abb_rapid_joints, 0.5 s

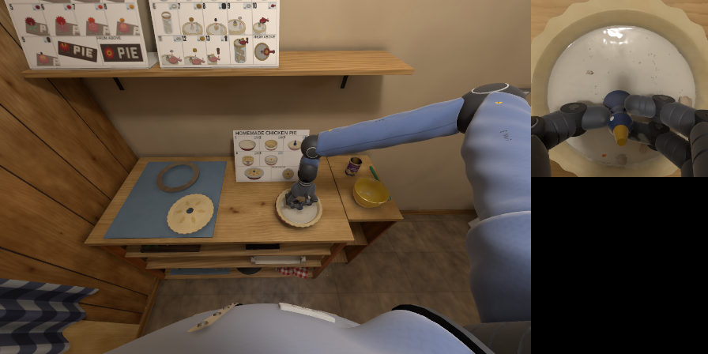R joints 90 36 -119 114 -64 -11 74, 628 -176 62, 0 -1 -100, -1 100 -1, 12, tips 0 -20 158, 15 14 159, -15 15 159. Torso joints 866. Base. Head 0 49. Camera 136 -6 839, 66 0 -75, 0 -100 0
MoveAbsJ [90.3,36.3,-118.9,114.0,-63.9,-11.3,74.4], vmax, fine, tool0;
g_MoveTo 12.3;
Set_thumb [0.0,-20.1,158.0];
Set_index [15.2,14.5,159.1];
Set_middle [-15.2,14.8,159.5];
Set_torso [866.1];
Set_base [0.0,0.0,0.0];
Set_head [0.0,48.6];

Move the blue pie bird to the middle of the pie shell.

MoveAbsJ [90.3,36.2,-119.0,114.0,-64.0,-11.3,74.5], vmax, fine, tool0;
g_MoveTo 18.3;
Set_thumb [0.0,-23.6,158.1];
Set_index [15.2,17.9,159.1];
Set_middle [-15.2,19.1,159.5];
Set_head [0.0,48.5];
